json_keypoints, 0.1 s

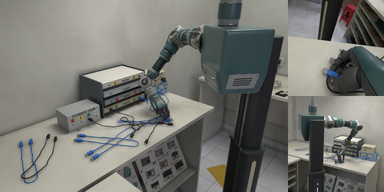R 179 -399 20, -32 -9 -95, -26 96 0, 10, tips 15 36 124, 24 61 125, 6 61 125, -10 41 58, -21 40 53. Base. Camera 425 785 639, -9 -92 -38, -99 11 -1
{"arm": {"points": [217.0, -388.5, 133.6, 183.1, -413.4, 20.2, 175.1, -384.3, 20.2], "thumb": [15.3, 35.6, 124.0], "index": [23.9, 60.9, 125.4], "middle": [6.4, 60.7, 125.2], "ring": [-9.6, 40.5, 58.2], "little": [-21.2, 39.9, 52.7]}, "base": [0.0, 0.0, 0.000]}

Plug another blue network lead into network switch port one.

{"arm": {"points": [216.8, -388.5, 133.5, 181.6, -408.5, 20.1, 176.3, -389.2, 20.1], "thumb": [16.3, 43.6, 121.0], "index": [22.8, 55.8, 123.4], "middle": [6.4, 55.7, 123.2], "ring": [-9.6, 41.4, 56.7], "little": [-20.8, 39.9, 52.0]}, "base": [0.0, 0.1, 0.000]}
